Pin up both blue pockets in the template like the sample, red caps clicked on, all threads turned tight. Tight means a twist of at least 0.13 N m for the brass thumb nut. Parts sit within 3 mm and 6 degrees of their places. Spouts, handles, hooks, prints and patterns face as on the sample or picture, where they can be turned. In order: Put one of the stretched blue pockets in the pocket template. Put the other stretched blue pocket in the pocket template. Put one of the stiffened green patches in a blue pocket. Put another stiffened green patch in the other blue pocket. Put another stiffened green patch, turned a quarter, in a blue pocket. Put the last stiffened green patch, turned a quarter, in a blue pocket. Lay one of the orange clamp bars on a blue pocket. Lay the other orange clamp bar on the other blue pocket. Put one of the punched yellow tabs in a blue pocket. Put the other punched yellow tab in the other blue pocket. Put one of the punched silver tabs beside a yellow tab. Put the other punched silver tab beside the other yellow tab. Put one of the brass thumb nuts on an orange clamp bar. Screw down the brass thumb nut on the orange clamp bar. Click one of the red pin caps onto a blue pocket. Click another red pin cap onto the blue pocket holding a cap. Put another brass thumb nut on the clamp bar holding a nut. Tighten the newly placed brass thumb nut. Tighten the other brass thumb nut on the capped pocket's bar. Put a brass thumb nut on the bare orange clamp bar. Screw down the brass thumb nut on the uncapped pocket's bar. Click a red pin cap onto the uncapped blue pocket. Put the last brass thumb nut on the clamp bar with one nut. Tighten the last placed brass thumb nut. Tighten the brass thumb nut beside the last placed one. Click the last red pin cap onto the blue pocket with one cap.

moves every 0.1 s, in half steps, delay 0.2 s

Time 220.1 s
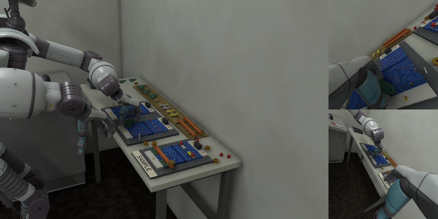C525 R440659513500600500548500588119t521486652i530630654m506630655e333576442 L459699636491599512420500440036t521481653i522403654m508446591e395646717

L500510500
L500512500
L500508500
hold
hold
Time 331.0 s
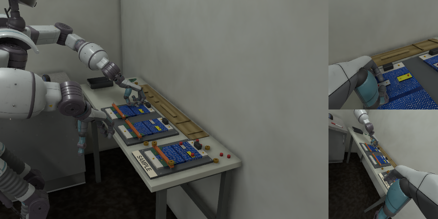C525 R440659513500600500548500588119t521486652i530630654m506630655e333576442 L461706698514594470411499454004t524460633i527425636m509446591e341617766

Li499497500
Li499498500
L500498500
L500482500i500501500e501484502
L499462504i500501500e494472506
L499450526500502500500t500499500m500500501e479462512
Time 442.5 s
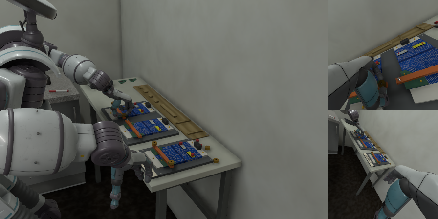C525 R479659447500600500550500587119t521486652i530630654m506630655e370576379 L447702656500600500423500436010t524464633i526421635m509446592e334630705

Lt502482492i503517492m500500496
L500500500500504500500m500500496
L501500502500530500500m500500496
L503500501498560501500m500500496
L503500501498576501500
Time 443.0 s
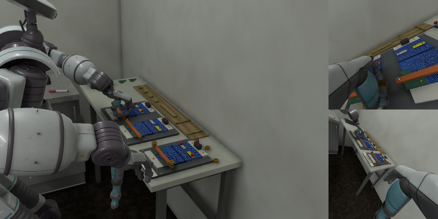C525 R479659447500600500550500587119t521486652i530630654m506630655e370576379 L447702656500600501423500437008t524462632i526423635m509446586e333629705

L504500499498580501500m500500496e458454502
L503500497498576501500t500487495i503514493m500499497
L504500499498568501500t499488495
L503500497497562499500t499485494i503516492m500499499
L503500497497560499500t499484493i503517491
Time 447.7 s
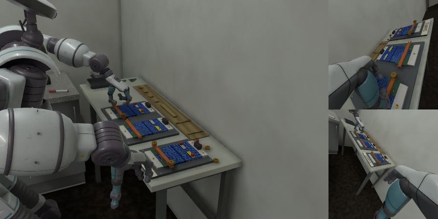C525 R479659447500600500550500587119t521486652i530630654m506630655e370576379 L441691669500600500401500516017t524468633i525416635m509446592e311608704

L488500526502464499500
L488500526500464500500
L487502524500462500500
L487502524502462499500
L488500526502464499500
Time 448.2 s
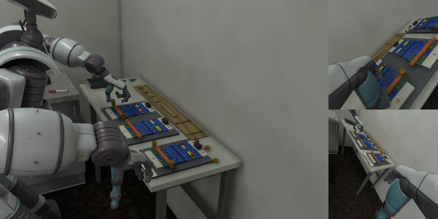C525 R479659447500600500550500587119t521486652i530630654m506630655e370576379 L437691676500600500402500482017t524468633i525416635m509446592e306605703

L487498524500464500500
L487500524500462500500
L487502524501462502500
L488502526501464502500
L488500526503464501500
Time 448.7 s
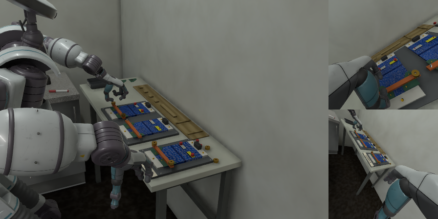C525 R479659447500600500550500587119t521486652i530630654m506630655e370576379 L434691682500600500414500449017t524468633i525416635m509446592e305605702

L487500524503464501500
L486500522500464500500
L487500524500464500500
L488500521503464501500
L492500513503464501500e531510508
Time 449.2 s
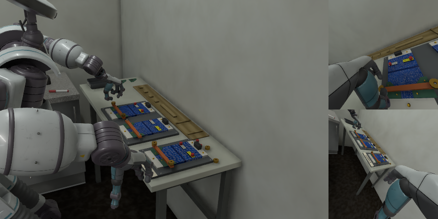C525 R479659447500600500550500587119t521486652i530630654m506630655e370576379 L430691689500600500436500423017t524468633i525416635m509446592e307606703

L495504510501470502500e526508508
L493510517501478502500
L491522516501488502500
L494532508
L499528503
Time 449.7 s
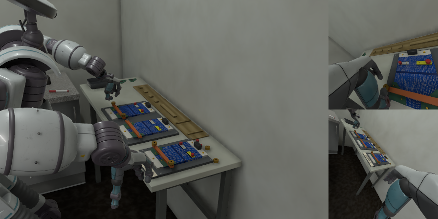C525 R479659447500600500550500587119t521486652i530630654m506630655e371576379 L428693694500600501459500409017t524468633i525416635m509446592e311608704

L500514500500500500500
hold
hold
hold
L500510500
L500520500
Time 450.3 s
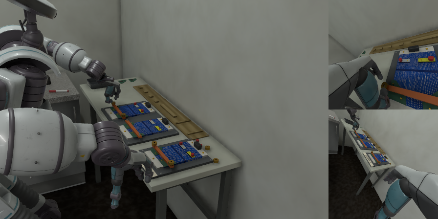C525 R479659447500600500550500587119t521486652i530630654m506630655e371576379 L427697694500600501460500408017t524468633i525416635m509446592e312609704

L500524500
L500522500
hold
hold
L500500500
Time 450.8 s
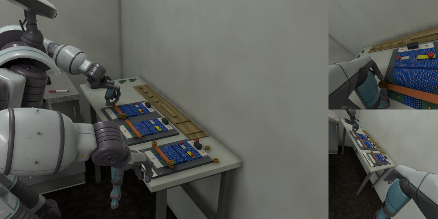C525 R479659447500600500550500587119t521486652i530630654m506630655e371576379 L427702694500600500460500409017t524468633i525416635m509446592e313611704

Lt500498500i501503500
Lt500494500i501507500
Lt500491500i501510500
Lt499490500i500505500
Lt500501499i500502499
Lt501494496i502509495m500500497
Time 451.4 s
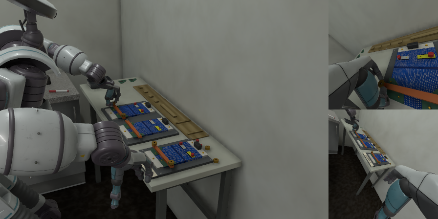C525 R479659447500600500550500587119t521486652i530630654m506630655e371576379 L427702694500600500460500409010t524464634i526422635m509446592e313611704

Lt502487492i503516491m500501496
Lt502484492i504517491m500500496
Lt501482492i503518491m500500496
Li503518492m500500496
L500498500500516500500m500500496
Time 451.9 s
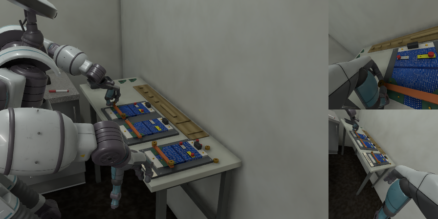C525 R479659447500600500550500587119t521486652i530630654m506630655e371576379 L427703694500600500460500408007t525462632i527424634m509446589e313611704

L500498500500546500500m500500496
L498498501500566500500
L499498503500572500500t503483492m500500496
L501500502497572499500
L501500502497572499500
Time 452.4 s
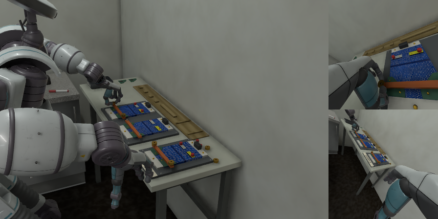C525 R479659447500600500550500587119t521486652i530630654m506630655e371576379 L428702694499600501436500423007t524462633i528424635m509446582e307607703

L501498502497568499500m500498498
L501498502497560499500
L499498504497552499500t501484493i501515492
L501498504497550499500
L501498504499548498500
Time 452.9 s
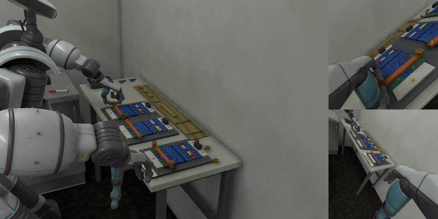C525 R479659447500600500550500587119t521486652i530630654m506630655e371576379 L428703694499600501403499476007t525462632i528425635m509444578e300601700

L501498504500548500500t501485493i503514492
L501498504498548501500i503514493
L501498504498550501500
L503498501498554501500t500486494
L503498501498560501500
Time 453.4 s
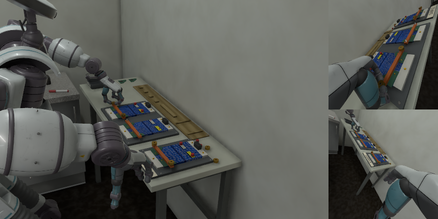C525 R479659447500600500550500587119t521486652i530630654m506630655e371576379 L428703694499600502402499520007t526462633i527425635m509444578e301602701

L504498501498568501500
L504498499498572501500
L504496499498574501500e561528517
L504498499498574501500
L506496498499576503500t500487495i501512494
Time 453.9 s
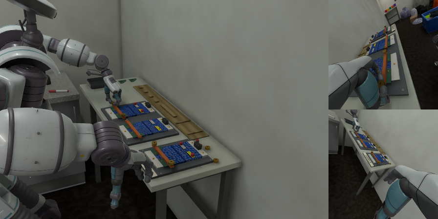C525 R479659447500600500550500587119t521486652i530630654m506630655e371576379 L428703694500600502429499570007t526462633i528425635m509444578e310608703

L505496496499554503500t500494498i501506498
Lt500500499i501500500
L504498499501506502500t499500500i501500500
Lt499500499i500499499
hold
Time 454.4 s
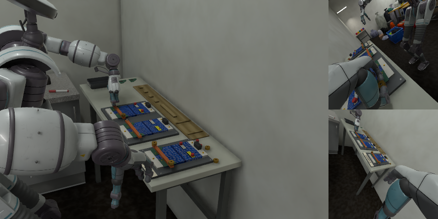C525 R479659447500600500550500587119t521486652i530630654m506630655e371576379 L428703694501600500471500596009t527464633i528425636m509444578e321614706

Lt499501499i500498499
Lt498504499i499494500m500501502
Lt497504500i498493500m500502508
Lt497503500i499496500m500502509
L500500500500498500500t498500500i499499500m500501509
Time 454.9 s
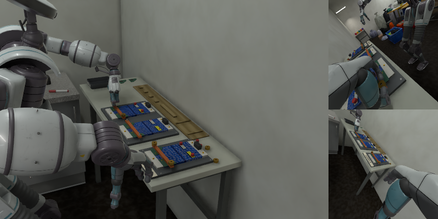C525 R479659447500600500550500587119t521486652i530630654m506630655e370576379 L429702693500600500472500596013t527466633i527421635m509444579e322614706

L501500502500468500500t500498500m500500507
L499500503501424502500t500497500
L497500503500408500500
L496498501501416497500
L496500501501424497500m500500501
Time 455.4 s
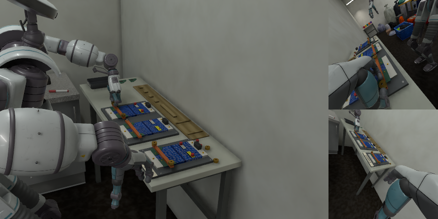C525 R480659447500600500550500587119t521486652i530630654m506630655e371576379 L429703694498600501448498585016t524468633i526417635m509446592e316611705

L499500503501434497500
L499500503499444498500
L498500501499450498500
L498500501501452497500
L497500499501452497500
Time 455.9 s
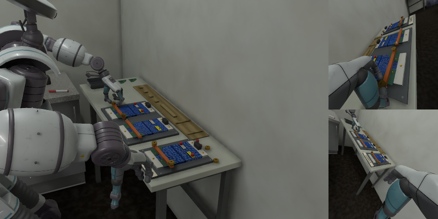C525 R479659447500600500550500587119t521486652i530630654m506630655e370576379 L429702694498600501406498535014t524466633i526417635m509446593e303604702

L497500499501452497500
L500500500502452499500
L500500500502452499500
L500500500502452499500
L498500501500448500500
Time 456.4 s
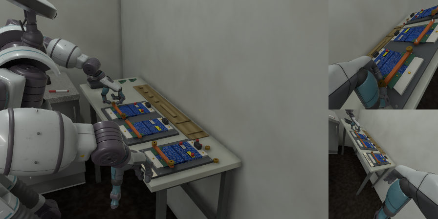C525 R479659447500600500550500587119t521486652i530630654m506630655e371576379 L428702694499600500400499491014t524466633i526417635m509446593e300601700

L497500499500438500500
L499500498502432499500
L500500500502420499500
L500500500503404501500e567544523
L499500498503420501500
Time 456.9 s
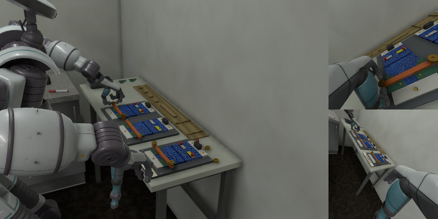C525 R479659447500600500550500587119t521486652i530630654m506630655e370576379 L428702694500600500419500442014t524466633i526417635m509446593e302604701

L499498498503452501500
hold
L497502499501498504500
Lt500497500i500503500
L500500500t500494500i501507500
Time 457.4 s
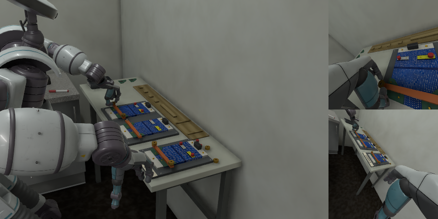C525 R480659447500600500550500587119t521486652i530630654m506630655e371576379 L427702694501600500459501409014t524466633i526417635m509446593e313610704

Lt500491500i500505500
Lt500502500i500501500
Lt501496497i501505497m500500498
Lt502489494i502513494m500500496
Lt502482492i503517491
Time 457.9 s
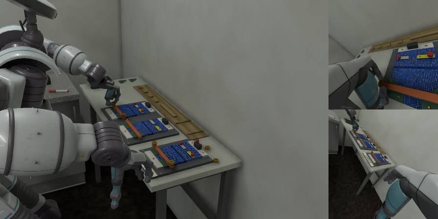C525 R479659447500600500550500587119t521486652i530630654m506630655e370576379 L427702694500600501460501409009t523463634i526421636m509446593e313611704

Lt502487495i503512494m500500496
Li502513495m500500496
Lt502486495i502513494m500500496
L501498502500516500500t502485494i502514493m500500496
L501500502500544500500t502486494i503514493m500500496
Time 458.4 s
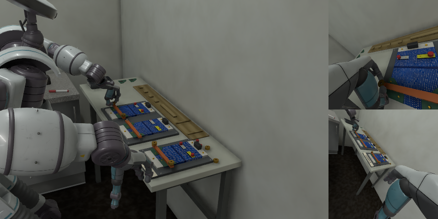C525 R479659447500600500550500587119t521486652i530630654m506630655e370576379 L427703694500600501460501409007t524462632i527423635m509446587e313611704

L501500502500566500500t501489495i502511495m500500496
L503498501498572501500t501487495i502512495m500500496
L503500501497572499500t500485494i502514493m500499497
L503500501497572499500t501484493i503516492
L503500501497568499500t501483492m500499499
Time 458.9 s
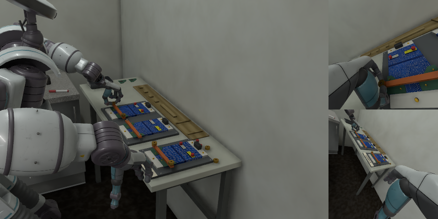C525 R479659447500600500550500587119t521486652i530630654m506630655e370576379 L427702694498600501426500432007t525462632i526423635m509446580e305605702

L503500501497560499500
L502500499497554499500
L502500499497550499500
L504498499499548498500
L504498499500548500500
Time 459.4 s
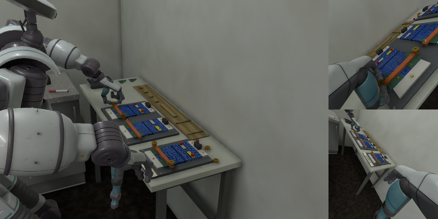C525 R479659447500600500550500587119t521486652i530630654m506630655e370576379 L428703694499600501401499485007t526461632i526424635m509444578e299601700

L504498499498548501500
L504498499498550501500
L503498497500554500500
L503498497501562502500
L502498495499568503500
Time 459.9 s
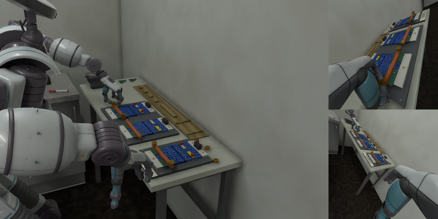C525 R479659447500600500550500587119t521486652i530630654m506630655e370576379 L428703694500600501404500529007t526461632i526424635m509444578e302603701

L504498494498572501500
L504498494498574501500
L502496495501574502500e565530515
L502496493501574504500
L502496493501554504500t499483493i503516491
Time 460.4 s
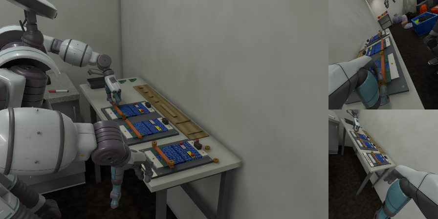C525 R479659447500600500550500587119t521486652i530630654m506630655e371576379 L429703694501600500439500579007t526461632i527424635m509444578e313610704

hold
hold
L501496496501502502500t497485493i503514492
Lt498493497i501507497
Lt500500499i500501500
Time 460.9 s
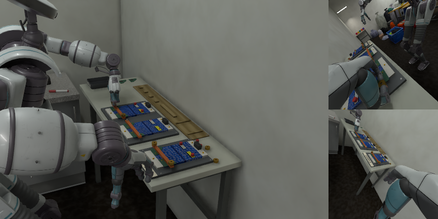C525 R479659447500600500550500587119t521486652i530630654m506630655e371576379 L429703694500600500471500596007t528462633i526424635m509444578e322614706

Lt500501500i500499500
hold
L499500498t499500499i500499499
Lt499501499i500498500
Lt499503499i499496500
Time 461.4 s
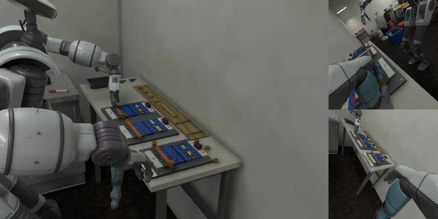C525 R479659447500600500550500587119t521486652i530630654m506630655e371576379 L429702693500600500471500596010t529465634i526423635m509444578e322614706

Lt499503500
Lt499503500
Lt500501500
L499500503501468502500t499499500i500498500m500501505
L499502503501424502500t498498500m500502509
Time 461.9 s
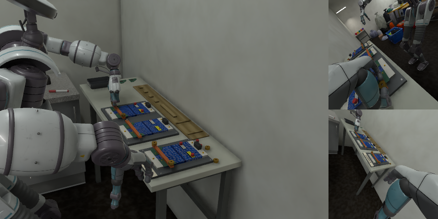C525 R479659447500600500550500587119t521486652i530630654m506630655e370576379 L429702693500600500472500596016t528469633i526419635m509444578e322614706

L497500503502408499500t497498500m500502509
L495498504501416497500m500500507
L497498503501424496500
L499500503501434497500m500499503
L500500500501444497500
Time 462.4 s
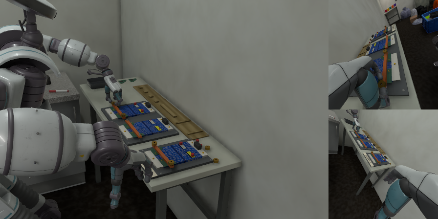C525 R479659447500600500550500587119t521486652i530630654m506630655e370576379 L428702694498600501420498559014t525467633i526417635m509446589e309608703

L498500501501450497500m499500502
L496500501501452497500
L498500501499454498500m500500501
L498500501499454498500
L498500501502452499500
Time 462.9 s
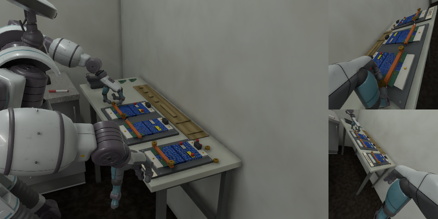C525 R479659447500600500550500587119t521486652i530630654m506630655e371576379 L428702694499600501401499513014t525466633i526417635m508446592e301602701

L499500498502452499500
L500500500502452499500
L498500501500448500500
L499500498500438500500
L499500498502432499500
